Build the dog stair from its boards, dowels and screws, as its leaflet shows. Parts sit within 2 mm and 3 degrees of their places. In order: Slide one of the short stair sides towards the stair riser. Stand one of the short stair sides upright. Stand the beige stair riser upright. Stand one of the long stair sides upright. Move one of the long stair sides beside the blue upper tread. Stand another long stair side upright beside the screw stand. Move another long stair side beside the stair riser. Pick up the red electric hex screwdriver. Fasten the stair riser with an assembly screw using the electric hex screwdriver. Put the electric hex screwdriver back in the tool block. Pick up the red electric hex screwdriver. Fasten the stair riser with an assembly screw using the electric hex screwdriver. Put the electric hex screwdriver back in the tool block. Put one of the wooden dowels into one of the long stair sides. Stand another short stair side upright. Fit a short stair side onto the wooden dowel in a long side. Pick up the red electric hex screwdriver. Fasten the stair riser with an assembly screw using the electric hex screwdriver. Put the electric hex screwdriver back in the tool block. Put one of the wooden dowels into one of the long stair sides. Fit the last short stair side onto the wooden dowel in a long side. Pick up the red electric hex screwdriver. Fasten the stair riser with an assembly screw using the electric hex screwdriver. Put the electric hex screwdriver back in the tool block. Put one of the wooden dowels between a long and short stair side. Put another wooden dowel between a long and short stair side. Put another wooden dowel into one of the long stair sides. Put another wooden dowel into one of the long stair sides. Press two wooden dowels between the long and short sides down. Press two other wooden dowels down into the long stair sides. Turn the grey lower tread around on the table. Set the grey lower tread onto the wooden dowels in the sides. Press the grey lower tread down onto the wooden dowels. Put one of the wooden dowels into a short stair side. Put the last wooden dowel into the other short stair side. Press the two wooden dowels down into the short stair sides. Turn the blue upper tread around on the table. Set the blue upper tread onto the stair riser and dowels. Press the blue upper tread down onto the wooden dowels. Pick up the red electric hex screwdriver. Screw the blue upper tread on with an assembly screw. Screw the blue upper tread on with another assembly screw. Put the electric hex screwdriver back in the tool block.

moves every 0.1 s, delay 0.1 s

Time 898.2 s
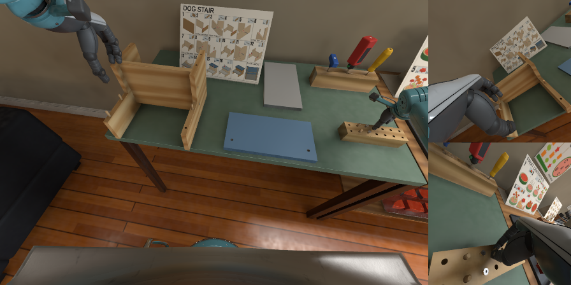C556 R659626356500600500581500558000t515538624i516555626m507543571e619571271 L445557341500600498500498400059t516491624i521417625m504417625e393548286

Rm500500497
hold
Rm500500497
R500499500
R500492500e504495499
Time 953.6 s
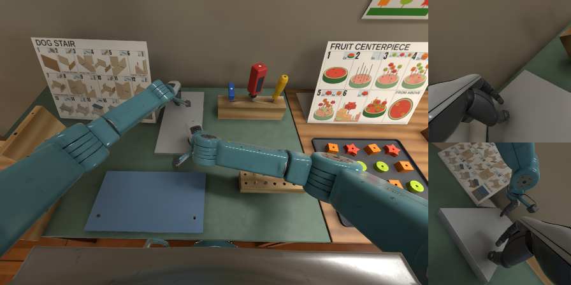C556 R487632341492597524472475593007t520533624i516566625m507544574e568587287 L466632395500597525499525403006t514467624i516435626m506457574e434576296

R523505497500498500500t495492501 L507505489
R523506498500497499500t494491501 L506505489500499500500t502510502
R522504499500497499500t496496500 L505505489500498500500
R521501499500497500500t499503499 L505506488t502511501
R520502499500497500500 L504506487499498500500t501511501
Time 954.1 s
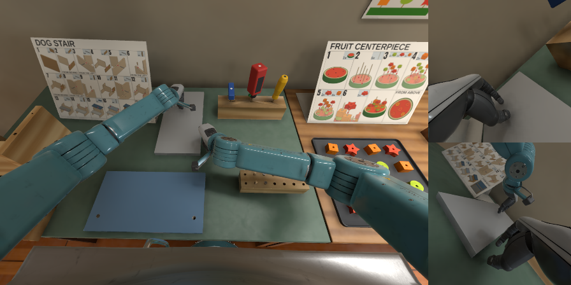C556 R498634340492597523467475591015t515524625i516566625m507544574e580587285 L469632390500597525501525403007t516468624i516435626m506457574e431579293

R520504500500497500500 L504506487
R521505502500497500500t500502500 L504506487500498501500t500510502
R519505502500497500500 L504506487
R511505501 L502506491t499510502
R504505500
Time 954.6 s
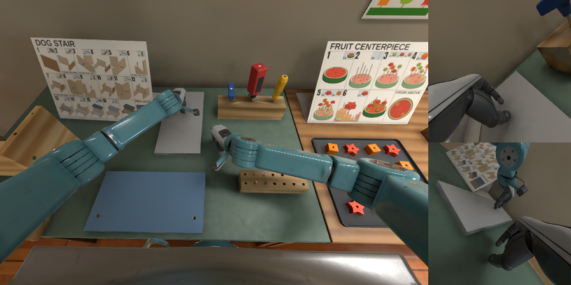C556 R508635340491597523462475589011t515529624i516566625m507544574e591585282 L472632384499597526504526403009t517470624i516435626m506457574e429582290

Lt499511502
Lt498511502
hold
Lt498512502
Lt498512502
R500495501 L499501498t497512502
R500485501 L499494498
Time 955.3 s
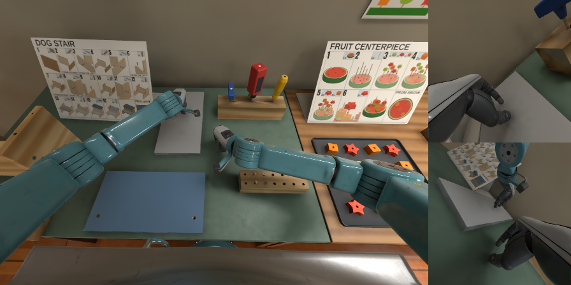C556 R509636340490597523462475589010t515529624i516566625m507544574e592585282 L472632383499597526504526403009t516470624i516435626m506457574e429583290

R500477501 L498488499
R499475500 L499483500t499502500
R500475500 L500481500t501493499
R500476500e503488508 L500482500t501491498
R500482500 L500487500t501492498
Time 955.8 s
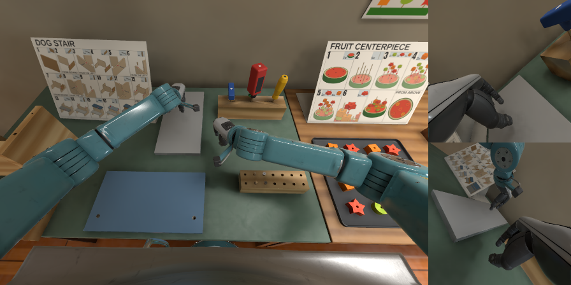C556 R509625340490597523462475589010t515529624i516566625m507544574e593582284 L472625383499597525504525403016t514477626i516435626m506457574e427581290

R500492500 L500494500
Lt500498500
R500500500
hold
Lt501500500i499499500
Lt517494500i499485501m500502506
Lt541475490i500460497m498486535
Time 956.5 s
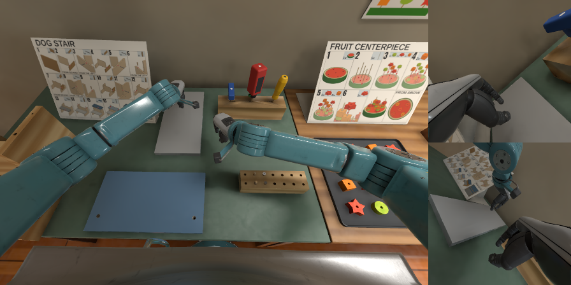C556 R509621340490597523462475589010t515529624i516566625m507544574e594580286 L472623383499597525504525403010t515471625i515435626m506457574e426580290

Lt548457475i505438484m496440551
Lt532445460i509443476m495396522
Lt503447457i509462475m500409495
Lt489465471i508483484
Lt495485485i504493492
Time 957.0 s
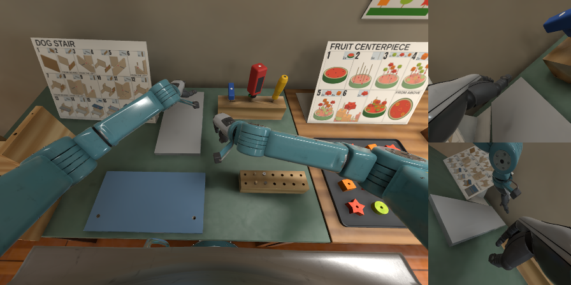C556 R509621340490597523462475589010t515529624i516566625m507544574e594580286 L472623383499597525504525403033t566407581i523361602m503357612e426580290

Lt497498499i498510509m501508506
Lt497514509i491539525m500549519
Lt487529514i492571525m501591498
Lt476542509i495572513m502588466
Lt469543497i499553500m502552450
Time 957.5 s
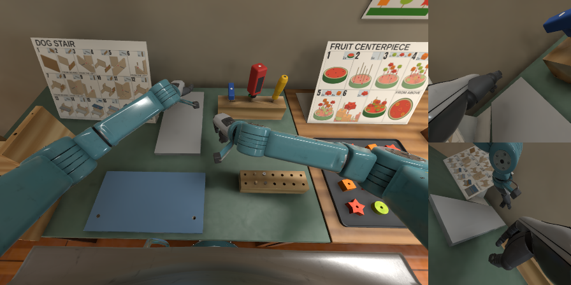C556 R509621340490597523462475589010t515529624i516566625m507544574e594580286 L472623383499597525504525403000t555411585i518397625m504405625e426580290

Li501525496
Lt487515495i501510498
Lt493506498i501505499m500500496
Rt501500500i499501500 Lt497502499i500504499m500500498
Rt517505500i499510501m499500508 Lt497502499i500503499
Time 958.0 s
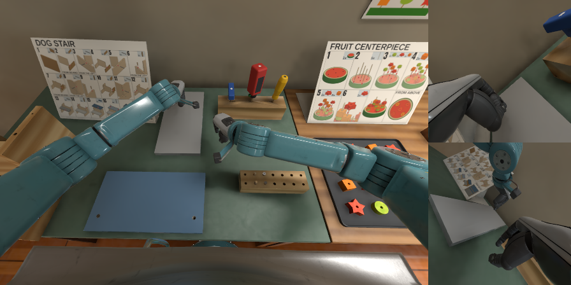C556 R509621340490597523462475589010t515529624i516566625m507544574e594580286 L472623383499597525504525403000t524453582i517449625m506456575e426580290

Rt540525490i500539497m498512533
Rt548543475i507564483m496557550
Rt533556460i508560475m497600524
Rt503553457i509536479m500596492
Ri506514488
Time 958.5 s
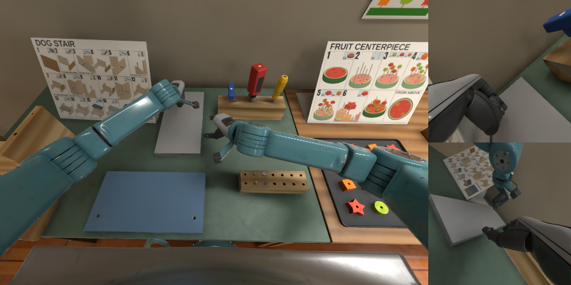C556 R509621340490597523462475589028t568568602i520627613m503597627e594580286 L472623383499597525504525403000t521456581i517453624m506456574e426580290

Rt493514487i504502497
Rt496501500i498487511m500496503
Rt497486509i491460523m499448523
Rt487471513i492430521m500405503
Rt476459508i495433510m502408467
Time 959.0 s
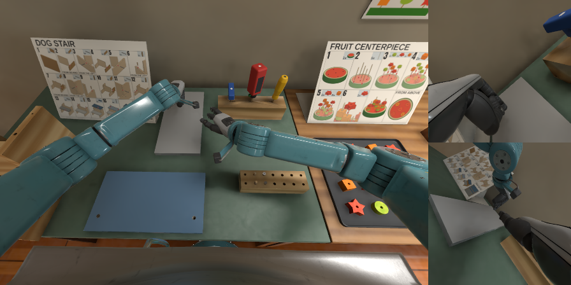C556 R509621340490597523462475589016t558598579i521622616m504638616e594580286 L472623383499597525504525403000t521456581i517453624m506456574e426580290

Rt469458497i500453498m503445450
Rt477470495
Rt487485494
Rt495494498i501495498m500499496
R499500501t496496498i500496499 L498500498499501499500
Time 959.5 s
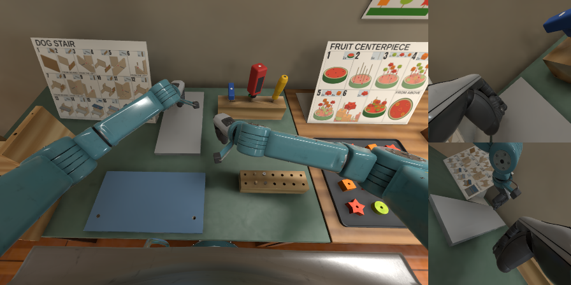C556 R509621340490597523462475589000t525548582i517550625m506544576e594580286 L472623383499597525504525403000t521456581i517453624m506456574e426580290

R495502504499498499500i500496499 L491501489496506499500
R491503506498496499500 L482502480494512498500
R489503507498496499500i500501501 L476503473492515497500
R489503508498496499500 L475503471491517497500
R488504508498495498500 L476503470491517497500e459485485
